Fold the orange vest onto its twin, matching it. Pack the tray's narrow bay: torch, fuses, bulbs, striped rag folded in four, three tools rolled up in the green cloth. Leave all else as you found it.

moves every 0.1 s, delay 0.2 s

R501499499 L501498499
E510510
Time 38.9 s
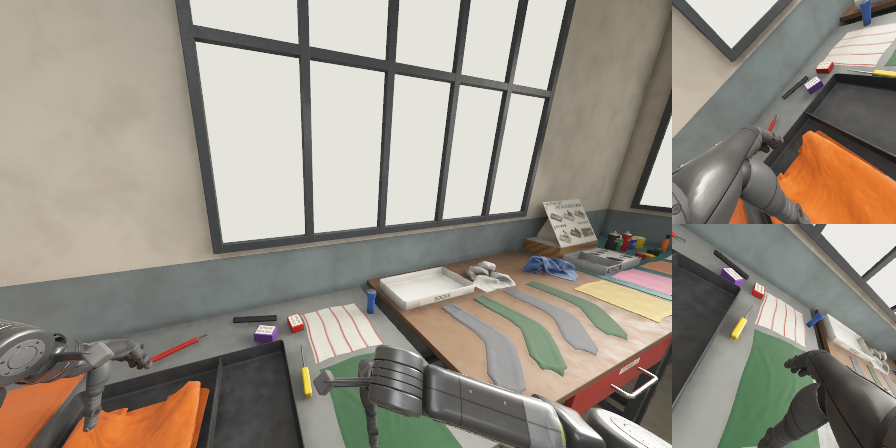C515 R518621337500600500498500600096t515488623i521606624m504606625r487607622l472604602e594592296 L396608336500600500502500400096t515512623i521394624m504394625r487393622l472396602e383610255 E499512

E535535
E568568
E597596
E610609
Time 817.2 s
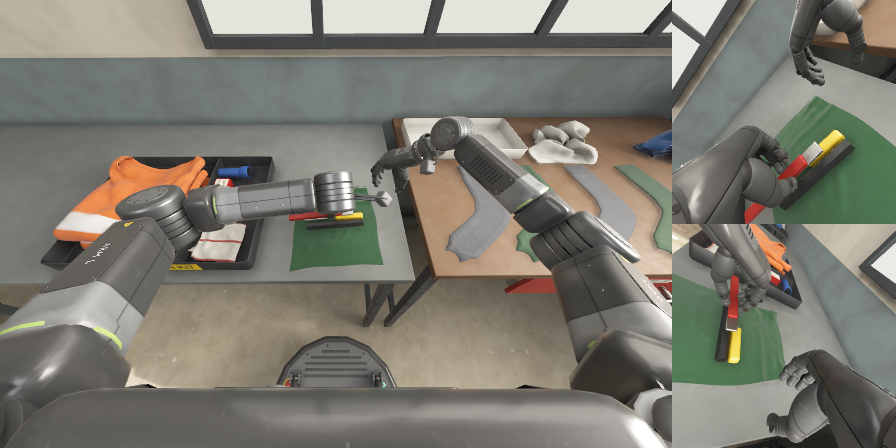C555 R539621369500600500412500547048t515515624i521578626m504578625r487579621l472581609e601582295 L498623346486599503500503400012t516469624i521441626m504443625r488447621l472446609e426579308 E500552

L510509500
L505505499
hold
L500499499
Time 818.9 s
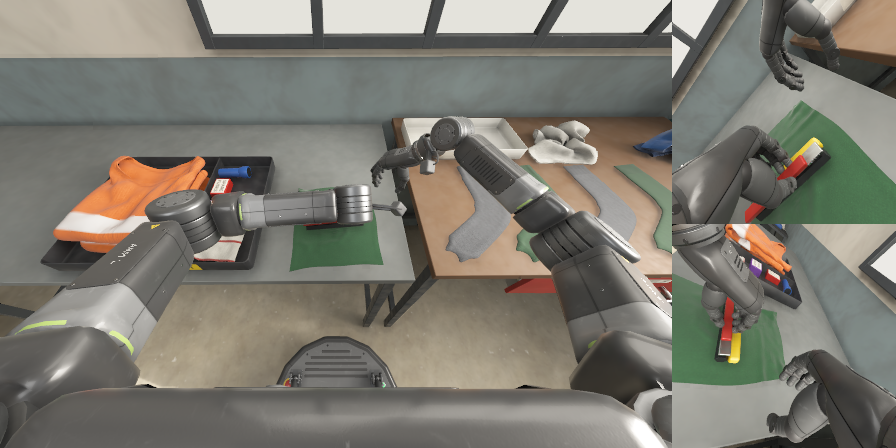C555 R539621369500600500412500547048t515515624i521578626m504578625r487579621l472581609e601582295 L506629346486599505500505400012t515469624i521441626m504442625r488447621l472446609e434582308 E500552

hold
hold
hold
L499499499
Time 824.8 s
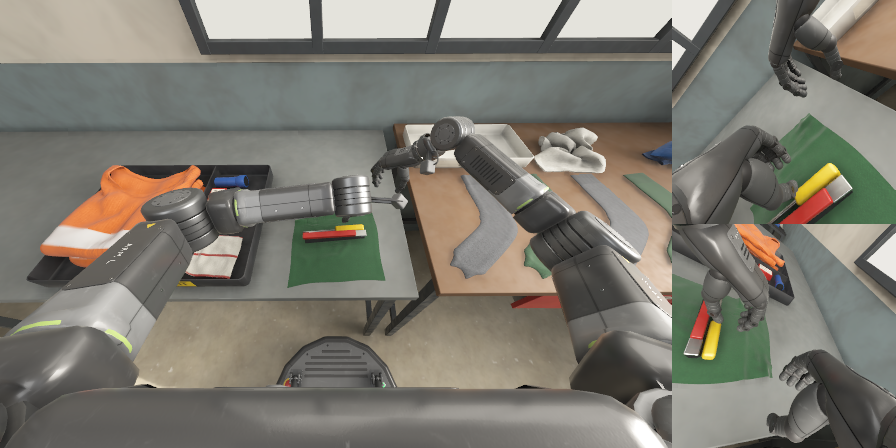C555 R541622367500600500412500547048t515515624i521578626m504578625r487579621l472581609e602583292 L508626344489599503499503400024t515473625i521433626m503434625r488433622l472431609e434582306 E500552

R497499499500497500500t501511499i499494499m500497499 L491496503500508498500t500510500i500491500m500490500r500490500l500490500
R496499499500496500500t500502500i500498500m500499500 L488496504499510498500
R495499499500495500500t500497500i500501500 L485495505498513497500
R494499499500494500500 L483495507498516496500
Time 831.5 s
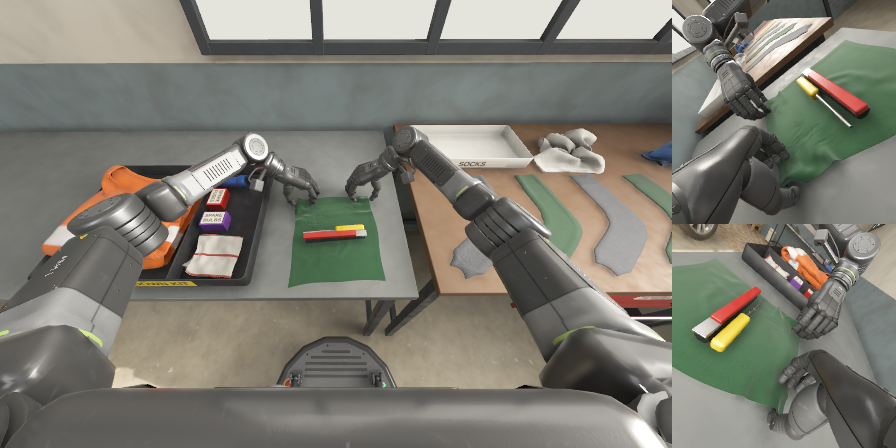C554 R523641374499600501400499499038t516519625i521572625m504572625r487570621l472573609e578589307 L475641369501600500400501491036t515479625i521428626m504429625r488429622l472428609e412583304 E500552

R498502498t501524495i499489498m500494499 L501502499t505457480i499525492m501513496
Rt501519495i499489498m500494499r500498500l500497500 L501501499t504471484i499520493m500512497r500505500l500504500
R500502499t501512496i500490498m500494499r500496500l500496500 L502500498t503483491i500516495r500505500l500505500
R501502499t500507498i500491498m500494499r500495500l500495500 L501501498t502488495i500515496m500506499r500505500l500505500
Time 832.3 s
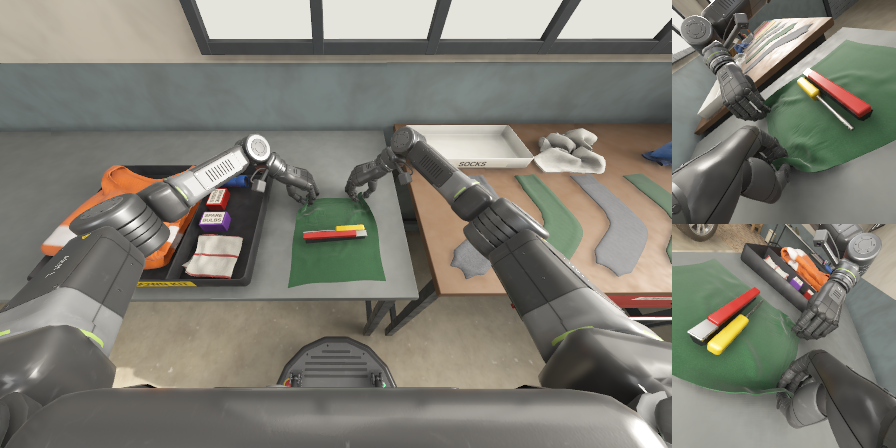C555 R523638370499600501400499500000t517546619i521560623m504562623r487562621l472564609e578586303 L477638365501600500400501491000t517451618i521439624m504438624r488440622l472438609e413580300 E500552

Rt499493503m500499501r500497500l501497500 Lt499507503i500503499r500502500l501502500
Rt499493503i500500501m500500501 Lt499506503i500501500m500501501l501502500
Rt500494503i500501501r500498500l500498500 Lt500505502r500501500
Rt500495502 Lt500504502i500499501m500500501l500501500
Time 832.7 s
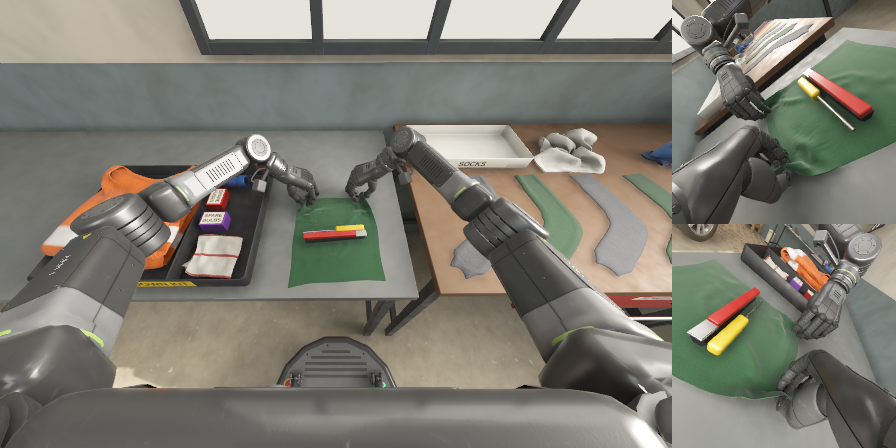C555 R522638370499600501400499500005t516541621i521560624m504561624r487559622l472561609e578586303 L477639365501600500400501491002t516458622i521442624m504440624r488443622l472441609e413580300 E500552

Rr500498500l500498500 Lr500501500l500501500
Rt499500500i500499500m500499500 L498503499t500501500i500501500m500501500r500501500
Rt501513496i500492498m500495499 L498502499t501487495i500507498m500505499r500502500l500501500
Rt503528487i499484494m500491497 Lt503473487i499515494m501509497
R502501499t506536478i499477490m500488495r500499500l500499500 Lt506464478i499521490m501513495
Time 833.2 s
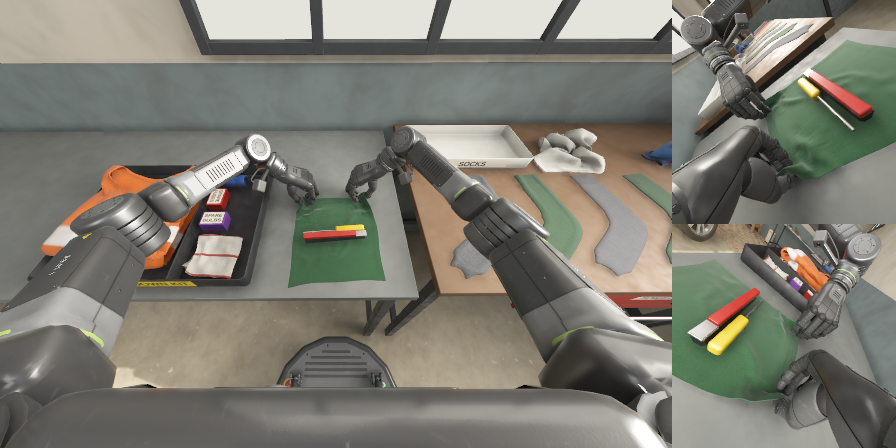C554 R522641374499600501400499499006t515539623i521560625m504560625r487557622l472558609e577589307 L476641369501600500400501491002t516459622i521444624m504440624r488445622l473443609e413583304 E500552

Ri499478490m500489495r500498500l500498500 L498501499l500501500
Ri500477490m501490496 Li499523489r500501500
Rt505527483 Lt507466478m500511495l500502500
R502502499500500499500i499475489m501490495r500498500l500499500 Li499524489r500501500
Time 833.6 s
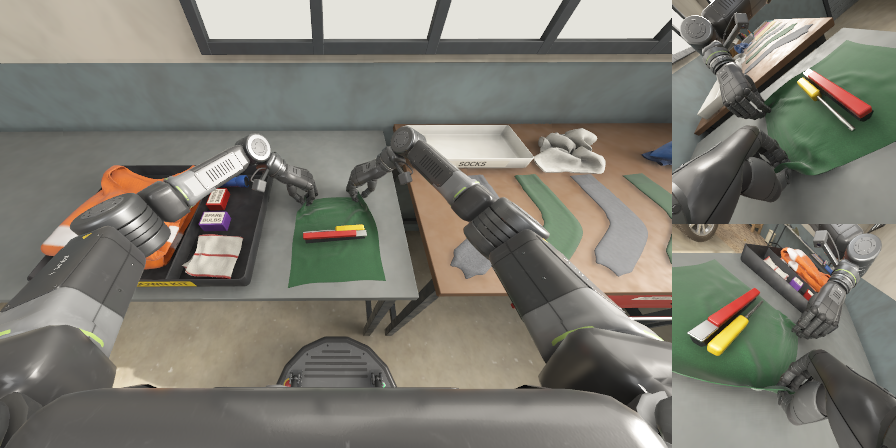C554 R522641374499600501400499499000t516550618i520560625m504556624r487555622l472557609e577589307 L476641369501600500400501491000t515455621i520443625m504443624r488446622l473444609e413583304 E500552

Rm501489495l500498500 Lt506468479r500501500
R502502499 Lm501512495r500502500l500501500
Rt503526483i498474488r500499500 Li497523489l500501500
R503502499m500489495
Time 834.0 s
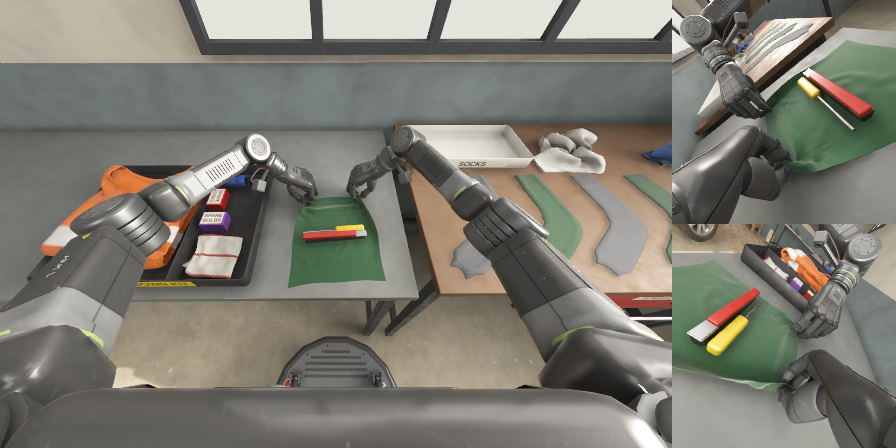C555 R522638370499600501400499499000t518551618i523560625m505555624r487553622l472555609e578586303 L477638365501600500400501491000t514452620i523444625m503443625r488448622l472446609e413580300 E500552

Lt507468479m502513494l500501500
Ri499473488 L499501499i498524488
hold
Rr500499500l500499500
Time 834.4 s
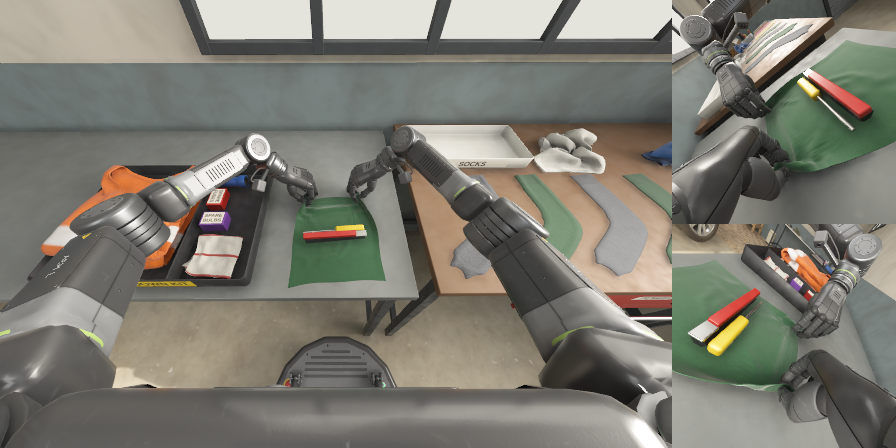C554 R522641374499600501400499499000t517552618i520561625m505555624r487553622l472555609e577589307 L476641369501600500400501491000t513452620i521444625m504443625r488449622l472447609e413583304 E500552

hold
R502501498t503527482
R502499498 L499499498
R502497498501500499500 L499496498501500501500
R502493498m500488495 L499492497502500501500
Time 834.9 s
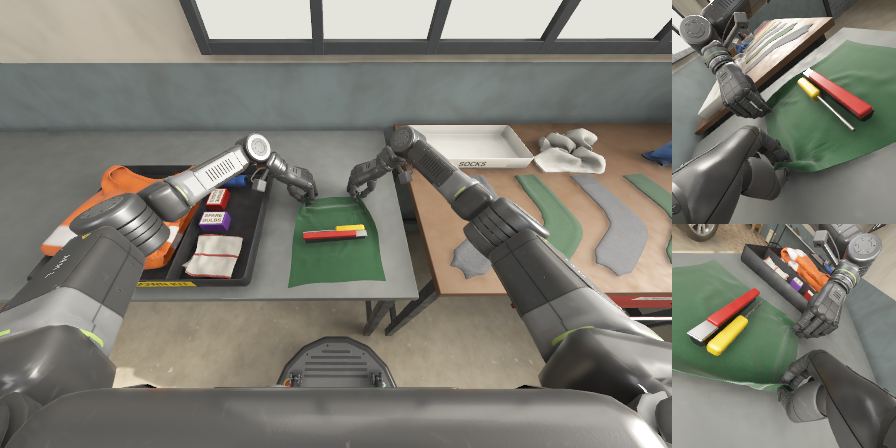C555 R522638370499600501400499499000t518552619i521560626m505555624r487552622l472554609e578586303 L477638365501600500400501491000t514452620i522444625m505443625r488449622l472447609e413580300 E500552

R501490497502500499500 L499489497503500501500m500514493
R501489497503501499500i498472487 L499488497
R501490497m500488494r500499500l500499500 L500489497502500500500
R501492498 L500490498502500500500
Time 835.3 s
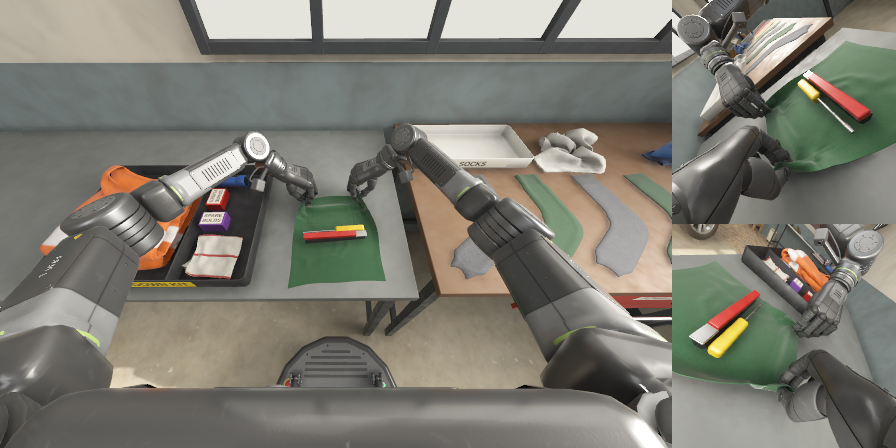C555 R522635369500600502400500499000t518551619i521560626m505555625r487552622l472554609e580586302 L477636364500600503400500491000t514452620i522444625m505442625r488449622l472447609e411579299 E500552

R501493499501500500500 L499493498r500501500
R501496499
hold
hold
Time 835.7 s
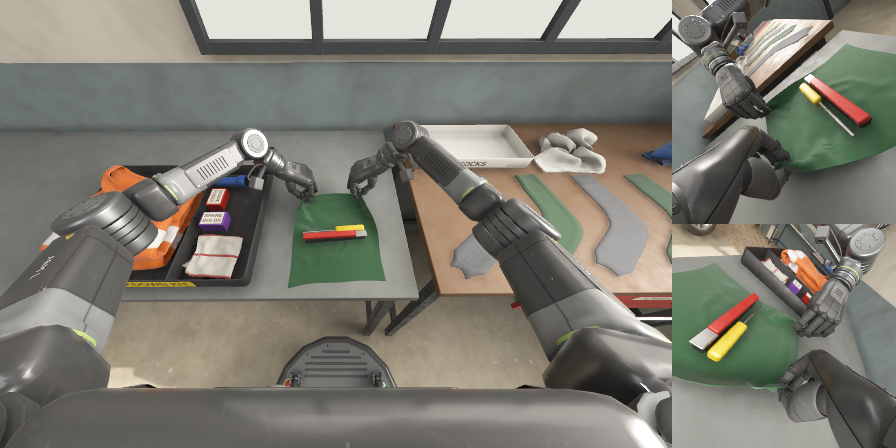C555 R522633369500600504400500499000t517551619i521560626m504554624r487551622l472553609e582585302 L477633364500600505400500491000t514452620i522444625m504442625r488449622l472447609e409578299 E500552

hold
hold
R501496498501500499500 L500496498501500500500
R501494497503500499500t504528481 L500494497503500501500
R501490495504501500500 L500490495504500501500
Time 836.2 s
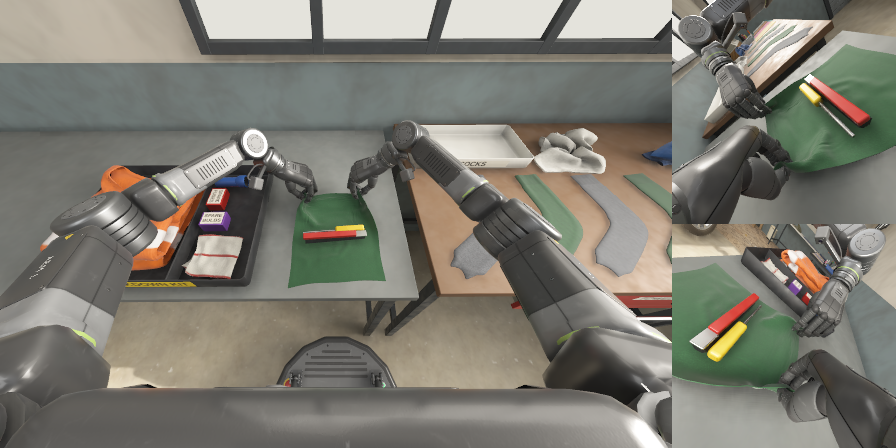C555 R522633368500600505400500499000t517551619i521560626m504554624r487551622l472553609e582585302 L477633364500600505400500491000t514452620i522444625m504442625r488450622l472447609e409578299 E500552

R502488493505501500500 L500488493505500500500
R502485490506501500500i498471487 L500485491506500500500
R501483488508500500500 L501483489507500500500
R501483487509500500500 L501482487508500500500
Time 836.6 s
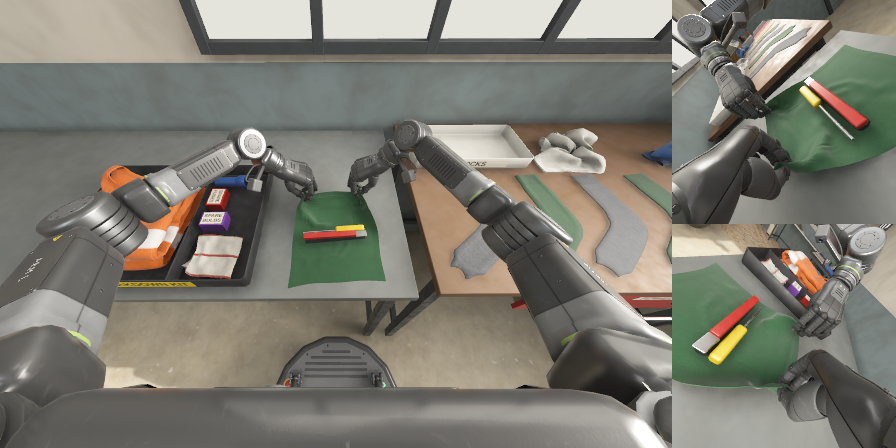C555 R522628366501599511400501500000t518552619i521560626m504554624r487551622l472553609e587586299 L477628362500599512400501491000t514452620i522444625m504442625r488450622l472447609e405577297 E500552

R501483486509500500500m501489495r500499500l500499500 L501483485509500500500
R501485485509500500500 L501485484509500500500
R501486483509500500500 L500486483509500500500
R501487482509500500500t503529480i497471486 L500487482509499500500e483493489
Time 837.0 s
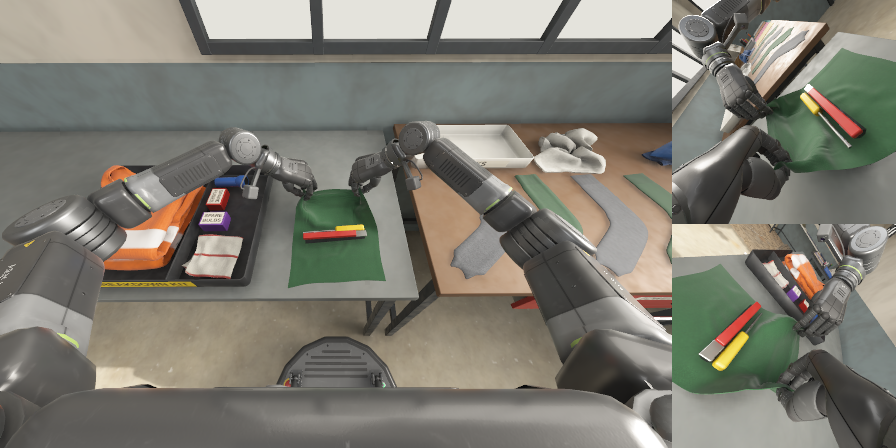C555 R522622362501597523400501500000t519551619i523560626m504551624r487550622l472552609e595587295 L478622357500597523400502492000t514451620i522444625m504442625r488450622l472447609e398575293 E500552

R501488481509500500500 L501488481509499500500
R502489481508501500500 L501489481509500500500
R502490480508500500500 L501490481508500500500
R502491480508500500500e517498487 L501492480507500500500
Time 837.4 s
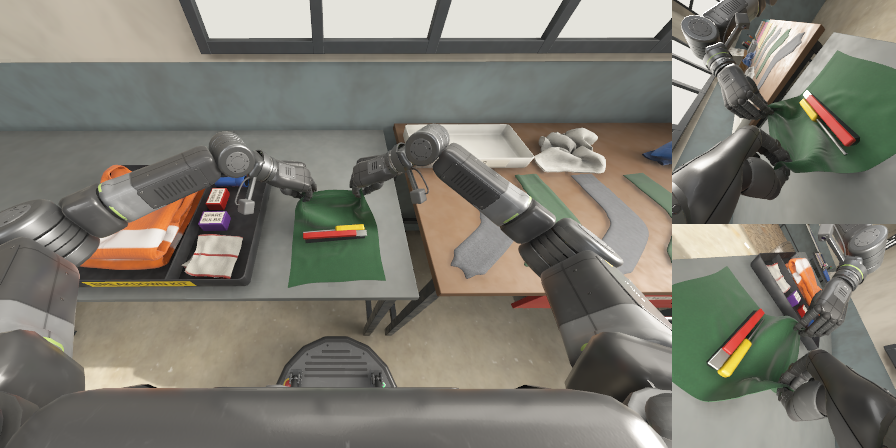C555 R523617355501594535400501500000t518552619i521560626m504551624r487550622l472552609e602587290 L478617350500594535400503491000t514451620i522444625m504442626r488450622l472447609e392572288 E500552

R502493479508500500500 L501493479508500500500
R502494479508500500500 L501494479508500500500
R502496479508500500500 L501496479508500500500
R502498479508500501500 L501498479508500500500
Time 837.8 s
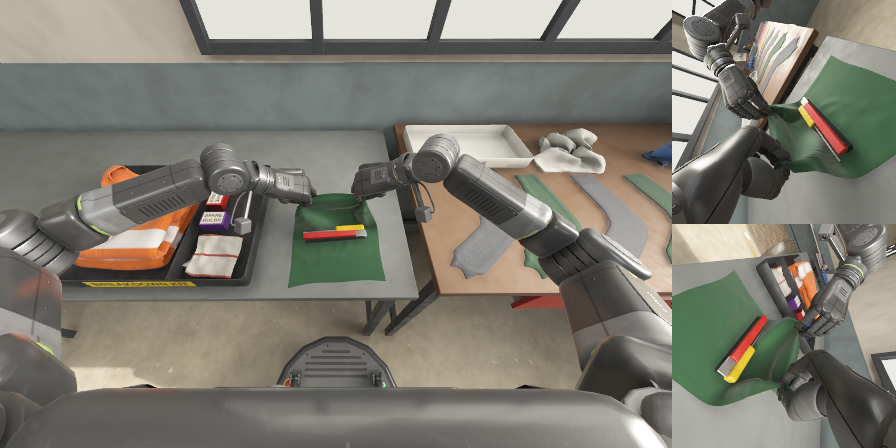C555 R523615348501589545400501500000t518552619i521560626m504551624r487550622l472552609e608587285 L479615343500589545400504492000t514451620i522444625m504442626r488450622l472447609e387572284 E500552

R502500479508500500500 L501500478508500500500
R502502479508500500500 L501502478508500500500
R501504479508500500500 L501504479509500500500
R501506479508500500500 L500506479509500501500
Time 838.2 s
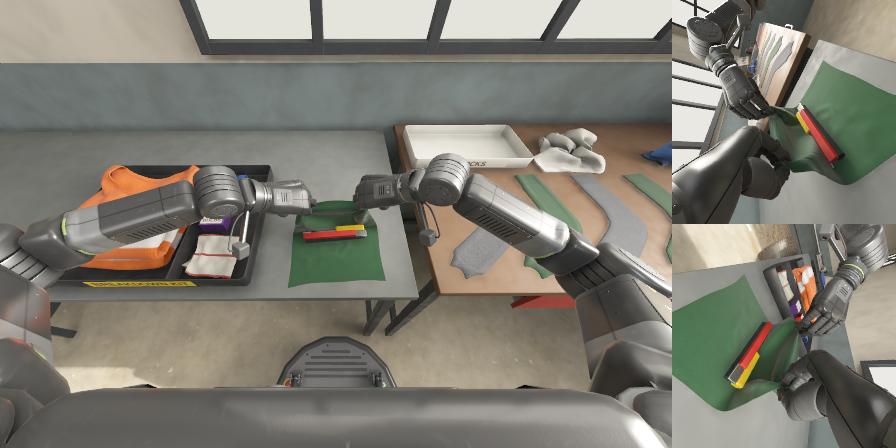C554 R523617345500584554400501500000t518552619i521560626m504551624r487550622l472552609e612591285 L478617340500584554400505492000t514451620i522444625m504442626r488450622l472447609e384577283 E500552

R501507480508500500500 L501507480508500500500
R501507482507500500500 L501507483507500500500
R502506486506500500500 L500506486506500500500
R501505490504500500500 L500505490504500500500
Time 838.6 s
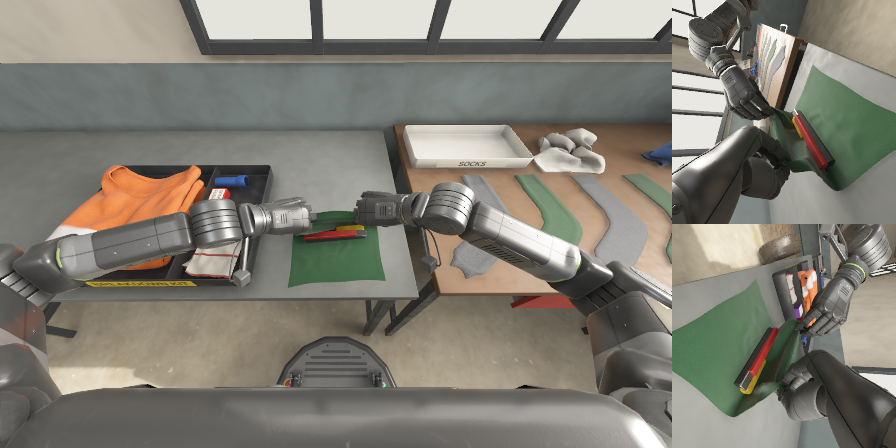C554 R523620338500578563400500500000t518552619i521560626m504551624r487550622l472552609e616594278 L479620333499578563400505493000t514451620i522444625m504442626r488450622l472447609e382581278 E500552

R501504493503500500500 L500503493503500500500
R500502496 L500501497
L500500498
hold
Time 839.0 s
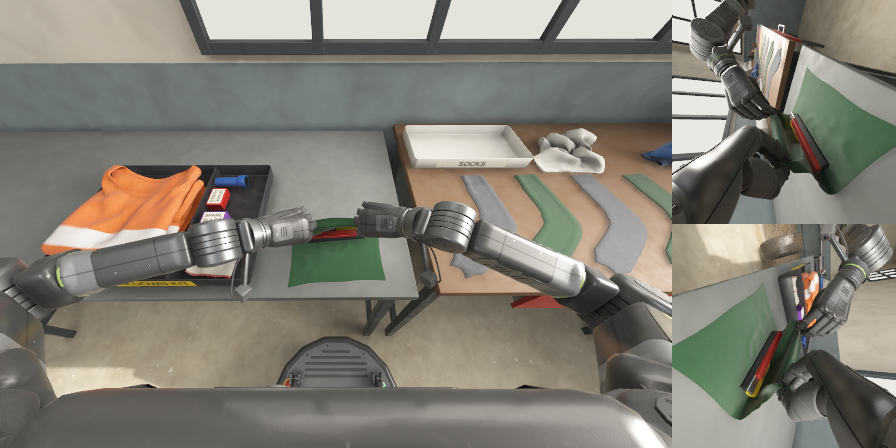C554 R524622334500574567400500500000t518552619i521560626m504551624r487550622l472552609e617596274 L479621329500574567400506493000t514451620i522444625m504442626r488450622l472447609e381584275 E500552

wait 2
R501500498502500500500 L500500498501500500500
R501501496503500500500 L500502495503500500500
R501504494505500500500 L500504492505500500500
R501505493506500500500 L500504490506500500500
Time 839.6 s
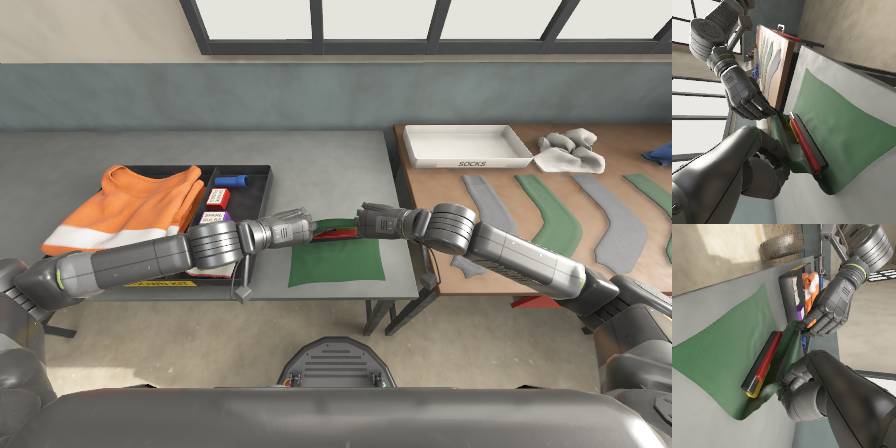C554 R524622334500574568400500499000t518552619i521560626m504551624r487550622l472552609e618597273 L479622329500574568400506493000t514451620i522444625m504442626r488450622l472447609e381585274 E500552

R501505492507500500500t503528481 L500505490506500500500
R501505492507500500500 L500505489507500500500
R501505492507500500500 L500505490507500500500
R501505492506500500500 L500504490507500500500
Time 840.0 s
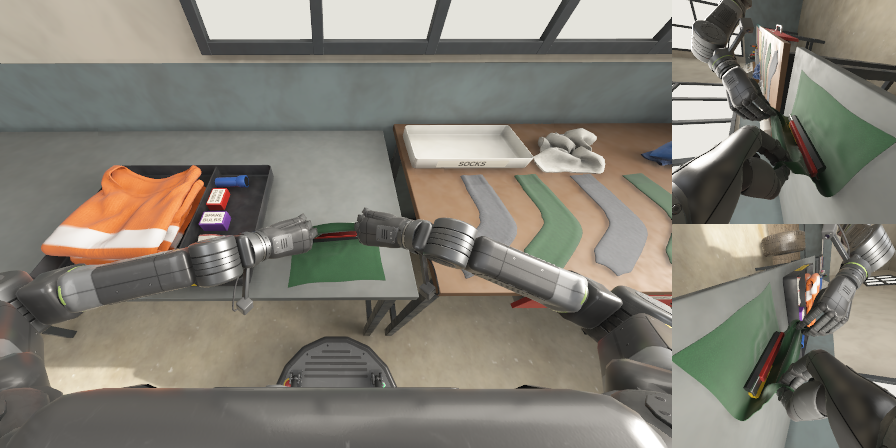C554 R524623332500568573400500499000t518552619i521560626m504551624r487550622l472552609e619599268 L479623326500569573400506494000t514451620i522444625m504442626r488450622l472447609e380588270 E500552

R501504493505501500500 L500504491505499500500m500515493
R501503495504500500500 L500503493504499500500
R501501498503500500500 Li497525488l500501500
R501500500 Lt508470480
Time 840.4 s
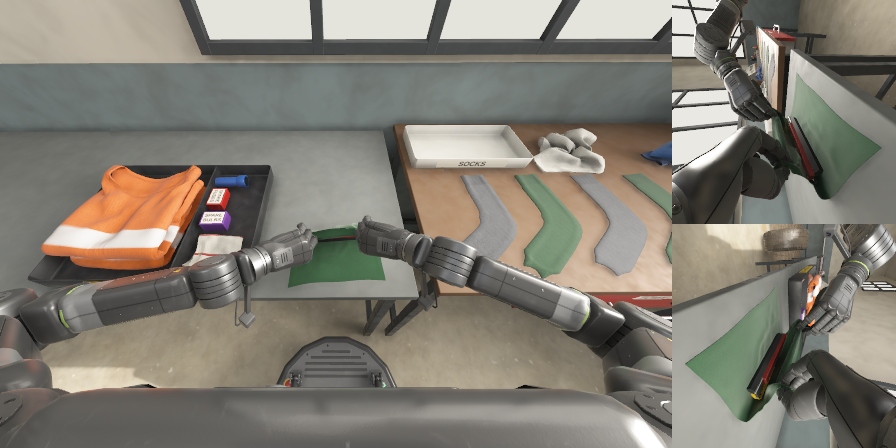C554 R524625329500562578400500500000t518552619i521561626m504551624r487550622l472552609e619601263 L479625322500562579400507494000t514450620i522444625m504442626r488450622l472447609e380592265 E500552

hold
Lm503515493
hold
hold
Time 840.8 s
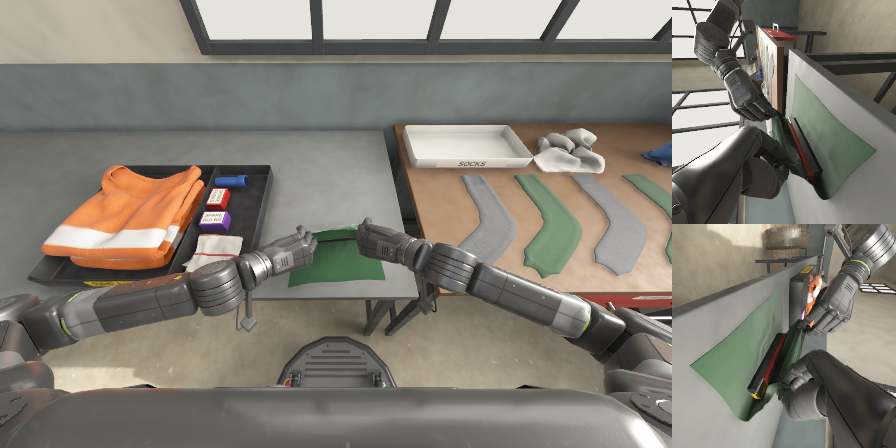C554 R524626328500560580400500499000t518552619i521561626m504551624r487550622l472552609e619602262 L480625321499560580400507494000t513450620i522444625m502442626r488450622l472448609e380593264 E500552

Lm501516492
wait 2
Lr500501500
R500500500
R500502499 L500501499500500501500e499498502
R501504498501500500500 L500503498501500501500e498499501
R501505496 L500506496e499502497
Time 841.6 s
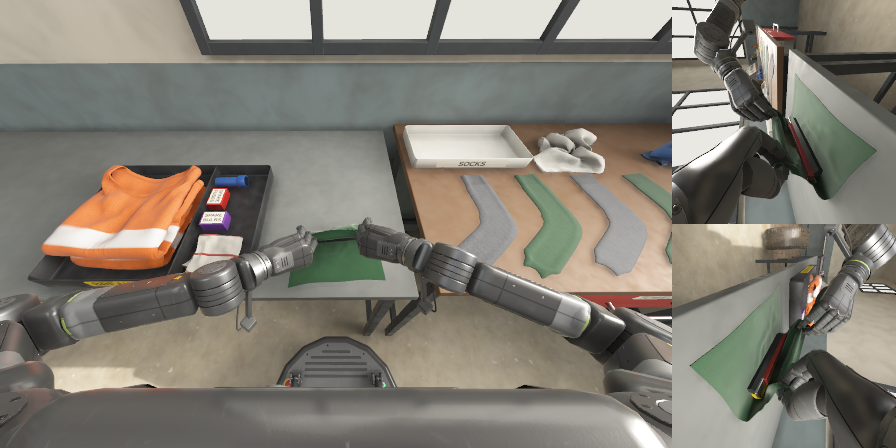C554 R524626328500560580400500499000t518552619i521561626m504551624r487550622l472552609e619602262 L480625321499560580400507494000t513450620i522444625m503442626r488451622l472448609e380593264 E500552

R501506496502500500500 L500507496502500500500
R500507496 L500508496
R500509497 L499508497502500500500
R500508498 L499508498
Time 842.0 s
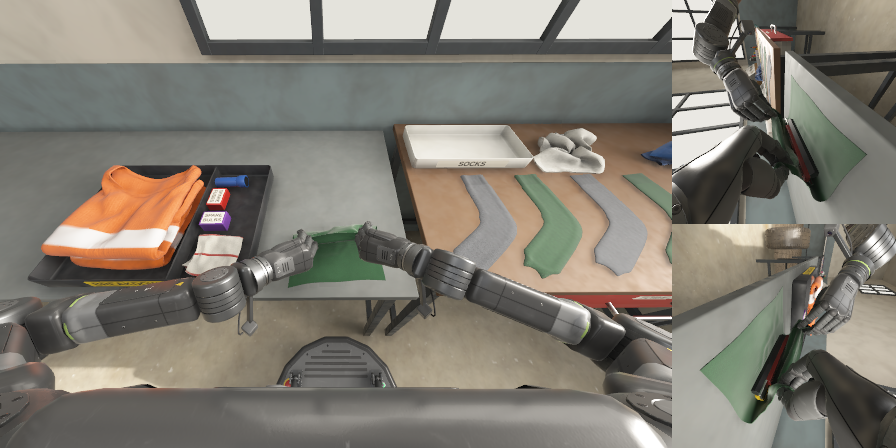C554 R524629327500558581400500499000t518552619i521561626m504551624r487550622l472552609e619603259 L480628320499558581400507494000t513450620i522444625m503442626r488451622l472448609e380595263 E500552

R500508499 L500509500
R500508500 L500509500
R500508500 L500509500
R501508500 L499508500
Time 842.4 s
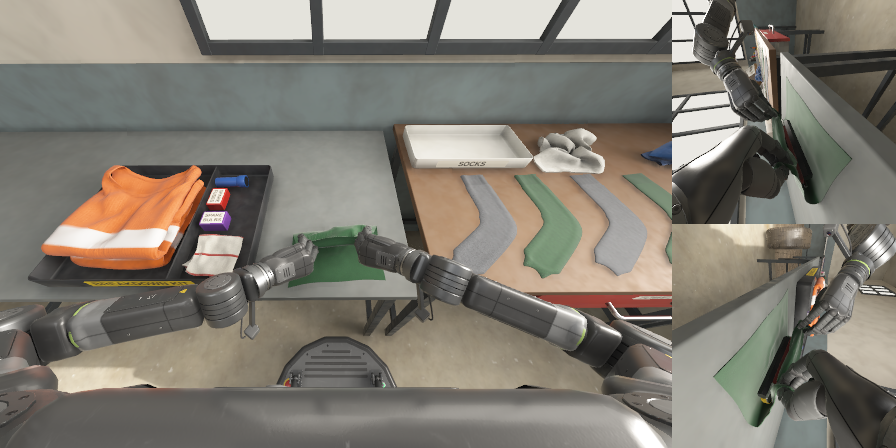C554 R524632326500558581400500499000t518552619i521561626m504551624r487550622l472552609e619605257 L480632319499557582400507495000t513450620i522444625m503442626r488451622l472448609e381597261 E500552

R501507500 L500508501
R500505501 L500506501
R500504501 L500504500
L499502500
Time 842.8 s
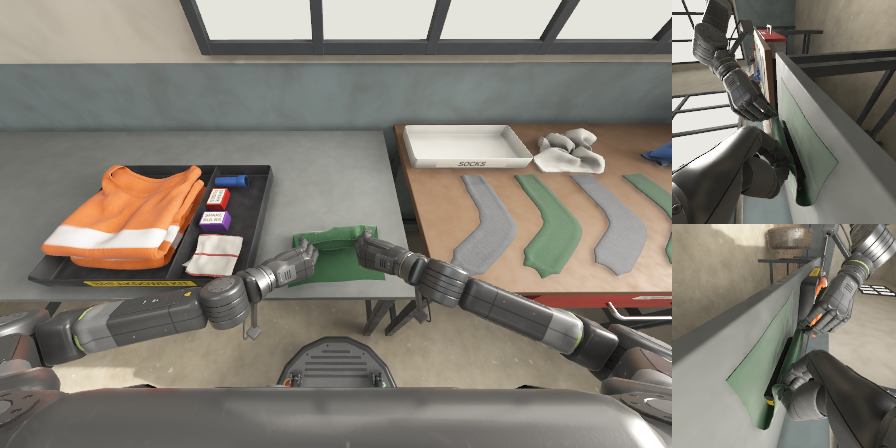C554 R524635326500558581400500499000t518552619i521561626m504551624r487550622l472552609e619605256 L480635320499557582400507495000t513450620i522444625m503442626r488451622l472448609e381598260 E500552

hold
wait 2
R500500500 L500500501
R500501501501501500500 L500501501
R501503501 L500503501
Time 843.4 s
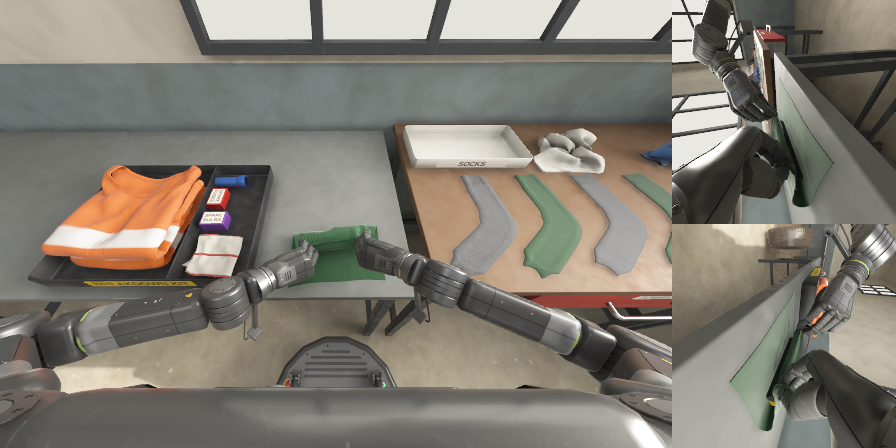C554 R524636326500558581400500499000t518552619i521561626m504551624r487550622l472552609e618606256 L480636320499557582400507495000t513450620i522444625m503442626r488451622l472448609e381598260 E500552

R501504501 L499504501
R500504501500500501500 L499504501
R500504502 L499504501
R500504502 L500505501
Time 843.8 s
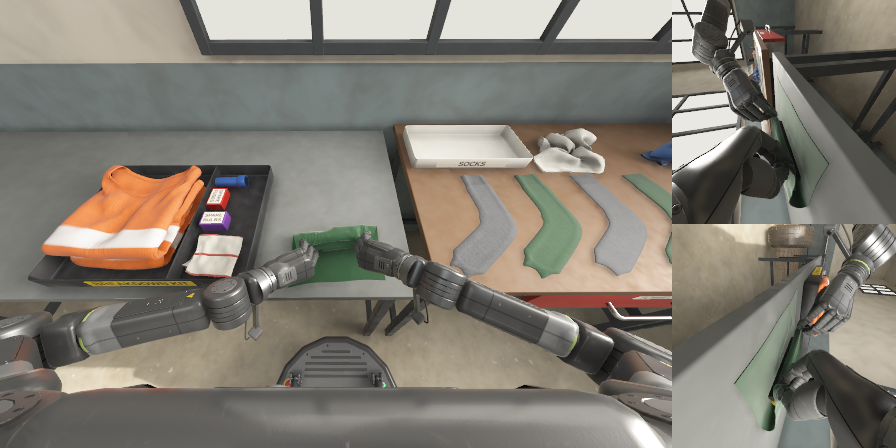C554 R524637326500557582400500500000t518552619i521561626m504551624r487550622l472552609e618607255 L480637320499557582400507495000t513450620i522444625m503442626r488451622l472448609e381599259 E500552

R501504502 L500505502
R501504501501500500500
L499502501
R500501500i499470486
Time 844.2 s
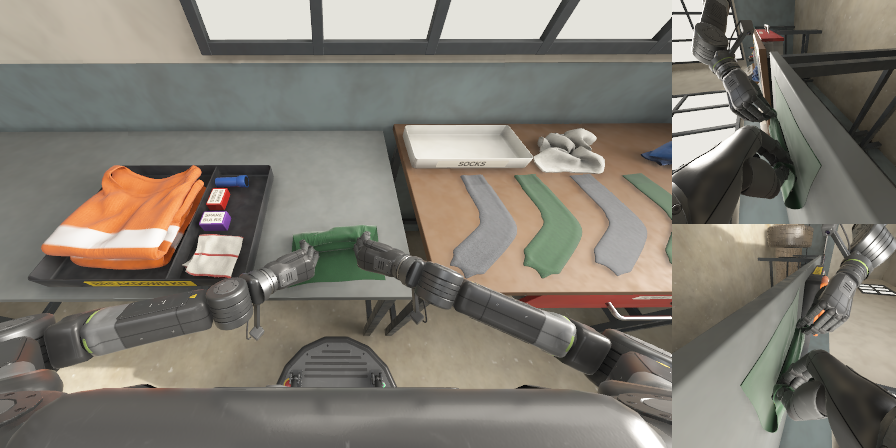C554 R524639327500557582400500500000t518552619i521561626m504551624r487550622l472552609e618607255 L480639320499557582400507495000t513450620i522444625m503442626r488451622l472448609e382599259 E500552

hold
hold
Lt507474483i498522489m501513493r499498500l500498500
Lt504494496i499508496m501503497r499491501l499491501
Lt503518504i500491500m501491499r500481500l499484501
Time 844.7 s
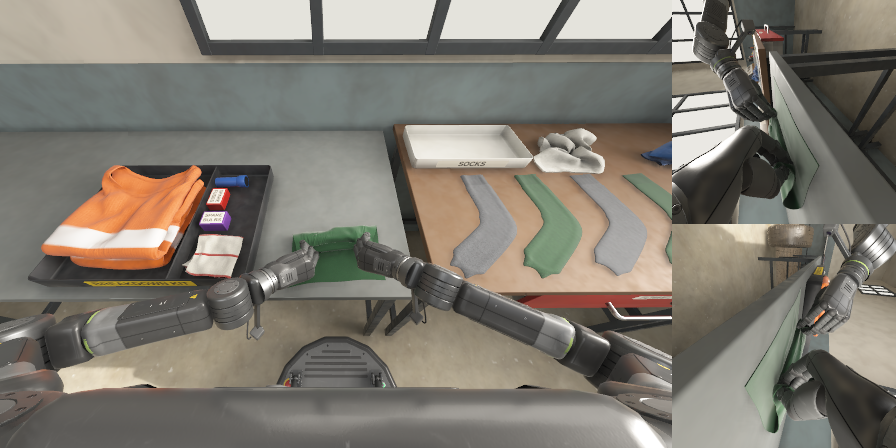C554 R524639327500557582400500500000t518552619i520561626m504551624r487550622l472552609e618608254 L480639320499557582400507495000t513450620i522444625m503442626r488451622l472448609e382600259 E500552

Lt503528505i500485500m501487499l500482500
Lt503530505i499484501m501488500r501491499
Lt500515501i500492500m500494500r500494500l501493499
Lt500504500i500498500
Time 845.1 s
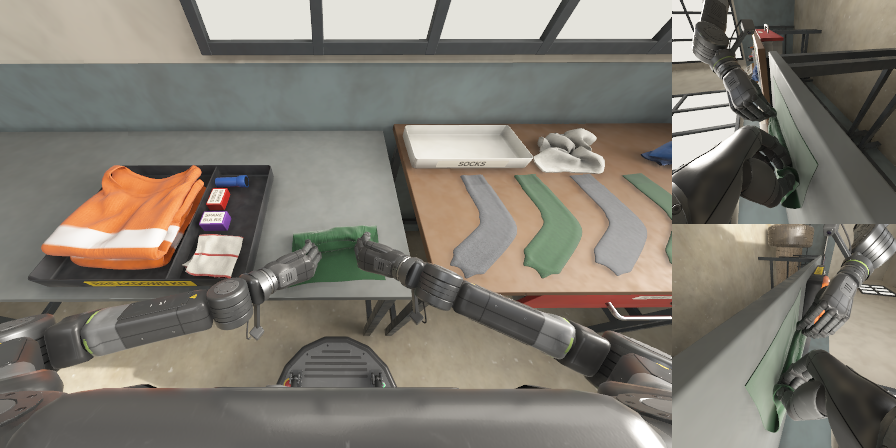C554 R524639327500557582400500500000t518553619i520561626m504548623r487550622l472552609e618608254 L479639320499557582400507494023t515470624i521433625m504432625r487433622l472430610e382600259 E500552

Rr500499500 Lt500499500r500497500
hold
hold
hold
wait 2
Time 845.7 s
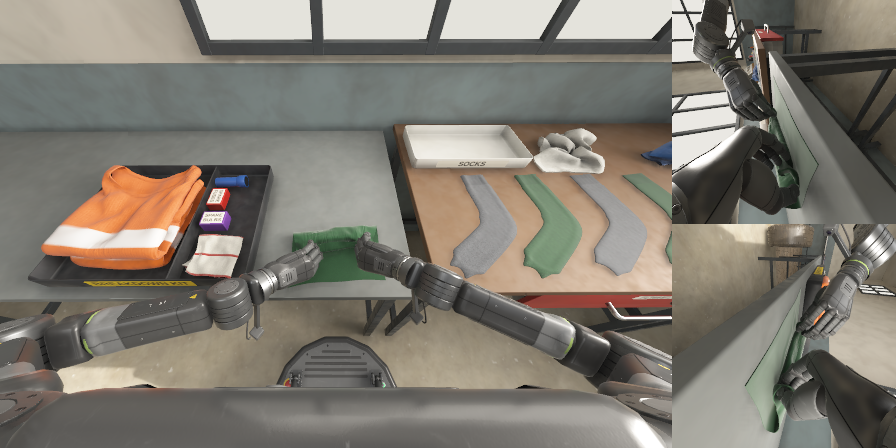C554 R524639327500557582400500500000t518553619i520561626m504548622r487549622l472552609e618608254 L479639320499557582400507494035t515478624i521428625m504428625r488428622l472426609e382600259 E500552

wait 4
L500500501
L500501501
hold
L500500501
hold
hold
L500498499499500499500
L500497497
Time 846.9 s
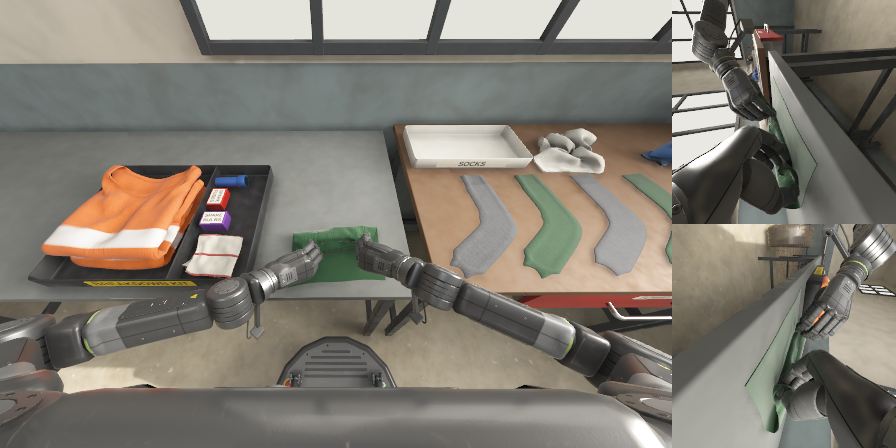C554 R524639327500557582400500500000t518553619i520561626m504548622r487549622l472552609e618608254 L479640321499557582400507494035t515478624i521428625m504428625r488428622l472426609e382600259 E500552

L499495494498500500500
L499494492497500500500
L499491493496500500500
L498490495495500499500
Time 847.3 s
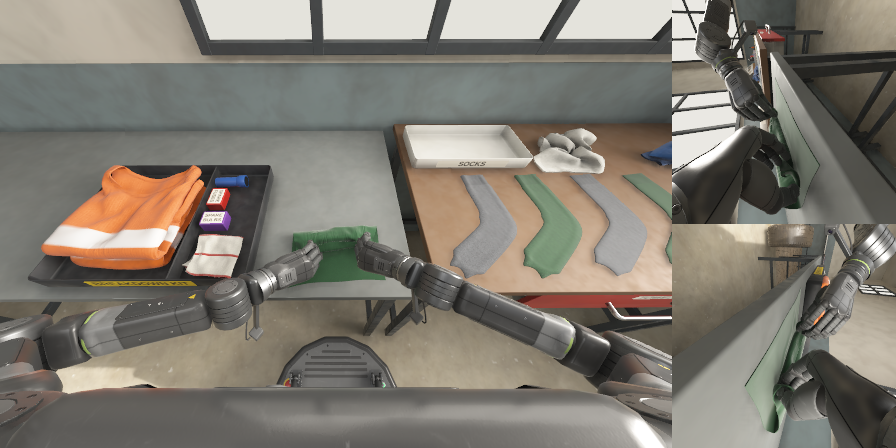C554 R524639327500557582400500500000t518553619i520561626m504548622r487549622l472552609e618608254 L479638319500559581400507494035t515478624i521428625m504428625r488428622l472426609e381598259 E500552

L498489496494500499500
L497489496493499499500
L498489497493499499500
L498490497493499499500
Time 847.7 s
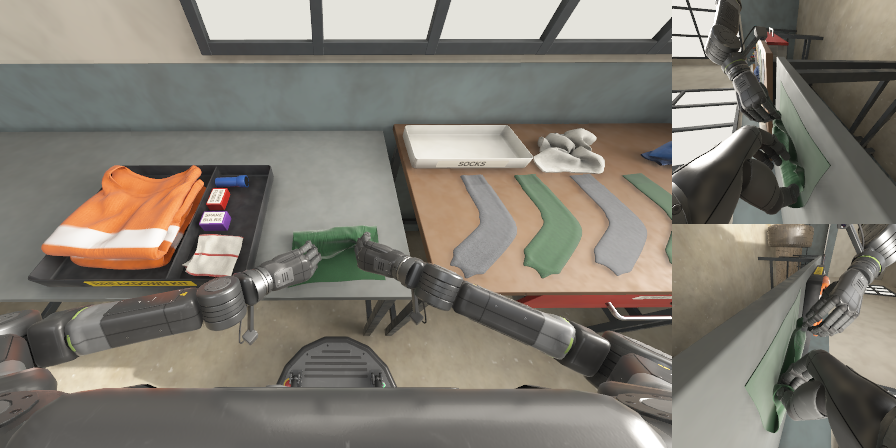C554 R524639327500557582400500500000t518553619i520561626m504548622r487549622l472552609e618608254 L478635317500564577400508494035t515478624i521428625m504428625r488428622l472426609e380596260 E500552

L498490498493498499500
L497489499493498498500
L497489499493498498500
L497490500493498498500
